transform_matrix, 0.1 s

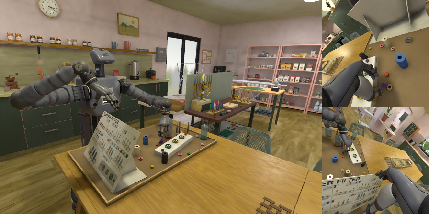R 446 -297 1115, 0 -1 -100, 87 50 0, 96, tips 15 -12 123, 21 106 124, 4 106 125, -13 107 122, -28 104 102. L 544 103 849, 0 0 -100, -38 93 0, 30, tips 15 -24 125, 24 -69 126, 6 -69 125, -10 -40 66, -21 -39 59. Base. Camera 1123 -863 1361, -50 82 -27, 85 53 3
right matrix: -0.500 0.866 -0.001 0.446 0.866 0.500 -0.005 -0.297 -0.004 -0.004 -1.000 1.115; gripper: 0.096; thumb: 0.015 -0.012 0.123; index: 0.021 0.106 0.124; middle: 0.004 0.106 0.125; ring: -0.013 0.107 0.122; little: -0.028 0.104 0.102
left matrix: -0.926 -0.379 -0.001 0.544 -0.379 0.926 -0.003 0.103 0.002 -0.002 -1.000 0.849; gripper: 0.030; thumb: 0.015 -0.024 0.125; index: 0.024 -0.069 0.126; middle: 0.006 -0.069 0.125; ring: -0.010 -0.040 0.066; little: -0.021 -0.039 0.059
base: 0.000 0.000 0.000

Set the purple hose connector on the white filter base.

right matrix: -0.500 0.866 -0.001 0.446 0.866 0.500 -0.005 -0.297 -0.004 -0.003 -1.000 1.115
left matrix: -0.926 -0.379 -0.001 0.545 -0.379 0.926 -0.002 0.103 0.002 -0.002 -1.000 0.843
